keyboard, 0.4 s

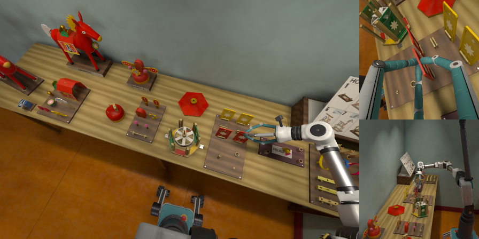R 339 797 269, -67 71 22, 73 61 29, 0, tips 0 -6 198, 7 4 199, -5 1 198. Base. Camera 934, -1 91 41, 100 1 0

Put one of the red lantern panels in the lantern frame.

> a54 r59 s12 q1 j1 z17 middle 1 1 1
